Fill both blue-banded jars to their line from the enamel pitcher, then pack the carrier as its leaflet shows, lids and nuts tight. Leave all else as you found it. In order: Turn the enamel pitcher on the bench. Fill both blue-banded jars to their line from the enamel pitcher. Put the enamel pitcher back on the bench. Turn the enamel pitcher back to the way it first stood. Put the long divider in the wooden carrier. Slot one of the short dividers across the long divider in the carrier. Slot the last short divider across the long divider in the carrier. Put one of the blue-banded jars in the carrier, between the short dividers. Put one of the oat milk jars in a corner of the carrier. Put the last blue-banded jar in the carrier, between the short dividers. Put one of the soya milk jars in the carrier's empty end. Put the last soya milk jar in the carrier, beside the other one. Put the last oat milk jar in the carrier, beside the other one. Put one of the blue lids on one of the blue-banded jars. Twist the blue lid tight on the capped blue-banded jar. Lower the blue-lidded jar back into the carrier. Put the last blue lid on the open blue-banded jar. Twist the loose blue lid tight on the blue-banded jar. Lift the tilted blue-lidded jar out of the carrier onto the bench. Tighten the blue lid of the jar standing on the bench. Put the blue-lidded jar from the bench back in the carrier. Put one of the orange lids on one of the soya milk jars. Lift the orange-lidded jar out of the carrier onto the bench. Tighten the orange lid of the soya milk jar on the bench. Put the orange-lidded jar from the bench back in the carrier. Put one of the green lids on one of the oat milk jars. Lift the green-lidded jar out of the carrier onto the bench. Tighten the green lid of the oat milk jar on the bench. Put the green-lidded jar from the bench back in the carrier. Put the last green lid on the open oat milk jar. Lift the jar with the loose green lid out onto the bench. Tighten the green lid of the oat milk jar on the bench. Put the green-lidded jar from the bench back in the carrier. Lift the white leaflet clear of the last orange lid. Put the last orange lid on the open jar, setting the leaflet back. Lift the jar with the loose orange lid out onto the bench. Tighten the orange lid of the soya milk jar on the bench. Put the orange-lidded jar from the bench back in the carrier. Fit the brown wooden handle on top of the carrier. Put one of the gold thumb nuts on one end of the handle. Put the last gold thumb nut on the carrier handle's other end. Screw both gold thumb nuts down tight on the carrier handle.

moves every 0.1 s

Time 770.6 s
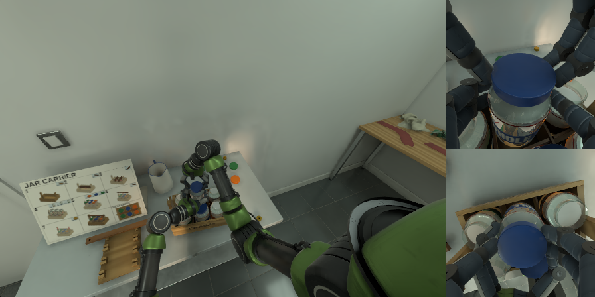C541 R469655367500600503600499506047t500468645i512531647m488534647e523646303 L470665365515538591599501483062t500540644i512462646m488460646e445660232 E480541

R501499499500518500500
R500499499500523501500
R500498499500524501500
R500498499500525501500
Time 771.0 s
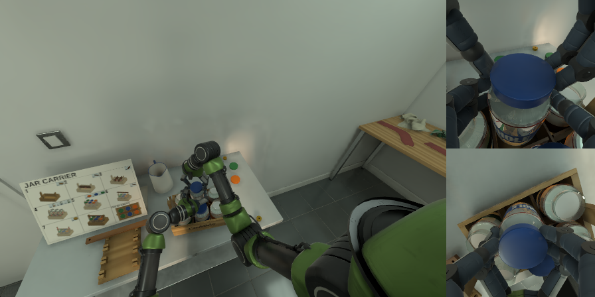C541 R469655367501600502599499484047t500468645i512530646m488535647e524647301 L470665365517538591598501481062t500540644i512462646m488459647e445660232 E480541

R500498499500522500500m500468490
R500499498501515500500t500532487i500477492m500467489
hold
Ri500480493m500466489
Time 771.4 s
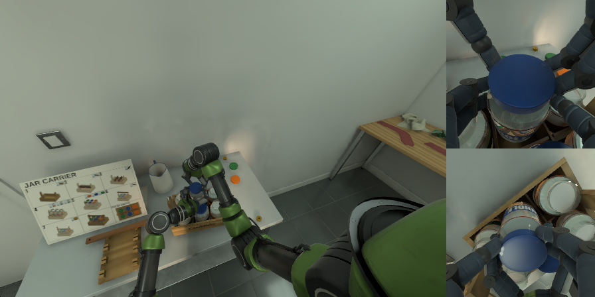C541 R470655367502600503594499466043t500470644i512525645m488535647e524648300 L470665365517538591598500482061t500539644i512462646m488459647e445660232 E480541

hold
L501499501500499500500
hold
hold
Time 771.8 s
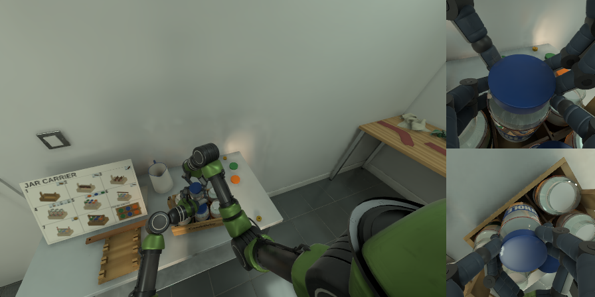C541 R470655367502600503594500465042t500471644i512525645m488535647e524648299 L470665365517537591598500481061t500539644i512462646m488459647e445660232 E480541

Rt500518495i500489497m500480496
Rt500502500i500499500m500498500
R499498497499501501500t500499500i500501500m500501500
Rt500498500i500502500m500502500
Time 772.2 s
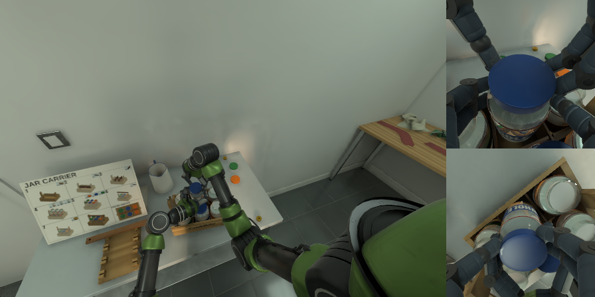C541 R470655367501600503594500465046t500469644i512527646m488537647e524648299 L470665365517537591598500482061t500539644i512462646m488459647e445660232 E480541

Rt500497500i500503500m500503500
Rt500494500i500509500m500505500
Rt500492501i500511501
Ri500511500m500501499
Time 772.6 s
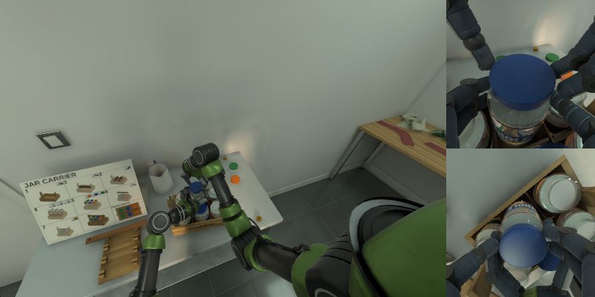C541 R469655367501600502594500465059t500463644i512535646m488542647e524648299 L470665365516538591598500482061t500539644i512462646m488459647e445660232 E480541

Rt500497501i500505500m500497499
Ri500501500m500497500
R501500499500495500500
R501500499500484500500
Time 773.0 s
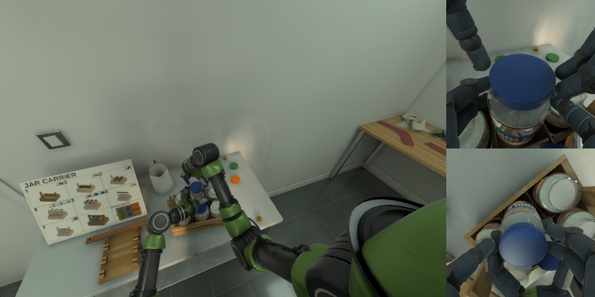C541 R469655367501600502594500466063t500460645i512540646m488539647e524648299 L470665365516538591598500482061t500539644i512462646m488459647e445660232 E480541

R501499499501479500500t500508500i500493500m500493500
R500499499501483500500t500512500i500488500m500488500
Rt500512500i500488500m500488500 Lt500465491m500531492
Rt500499500i500488500m500501500
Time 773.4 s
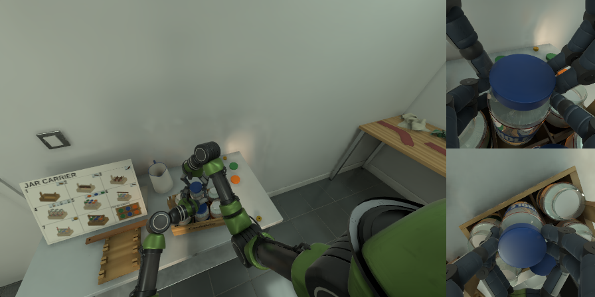C541 R469655367501600503599500484050t500466646i512531647m488536647e524648301 L470665365516538591598500483061t500539644i512462646m488459647e445660232 E480541

Rt500505499i500498500m500495499
Rt500520494i500488497m500484496
Rt500533488i500479493m500474493
Rt500536485i500474491m500470491
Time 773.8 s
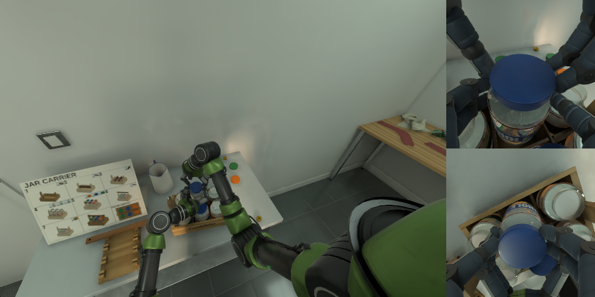C541 R469655367501600503599500484047t500468645i512529646m488535647e524647301 L470665365516538591598500483062t500540645i512463646m488459646e445660232 E480541

Rt500535486i500474491m500469491
hold
R500498498500503500500
R500498498500511500500
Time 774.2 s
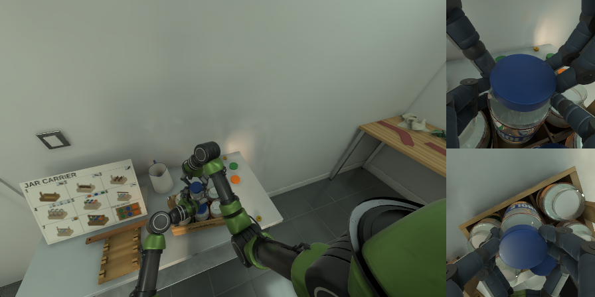C541 R469655367501600503599500484046t500469644i512529646m488535647e524647301 L470665365516538591599500483062t500540645i512463646m488460646e445660232 E480541

R500499499500518501500
R500499499500523501500
R500498498500524501500
R499498498500525501500t500532487i500478493m500467490
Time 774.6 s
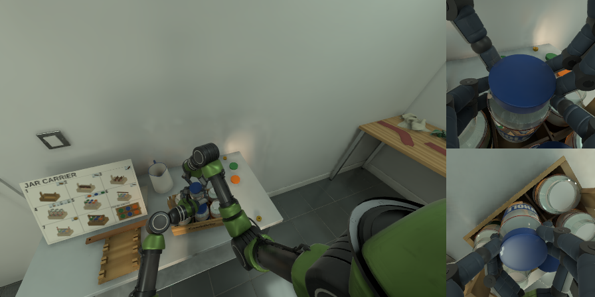C541 R470655367502600502592499462044t500470644i512526645m488536647e524648299 L470665365517537591598500482061t500539645i512462646m488459646e445660232 E480541

R499499498500522500500
Rt500529489i500482494m500465489
R498499497500507500500t500526490i500486495m500464488
hold
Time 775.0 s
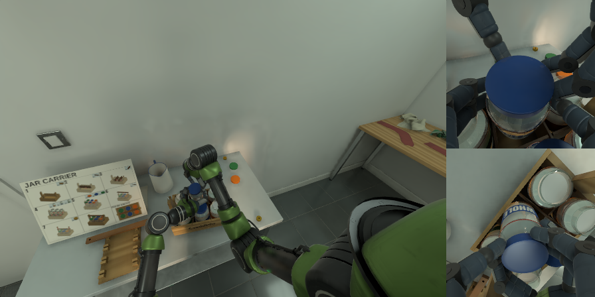C541 R470655368502600502584499445036t500475643i512519644m488536647e523649298 L469665365517537591598499482061t500538644i512462646m488458646e445660232 E480541

hold
hold
Rt500515495i500493498m500479495
Rt500501500i500499500m500498500
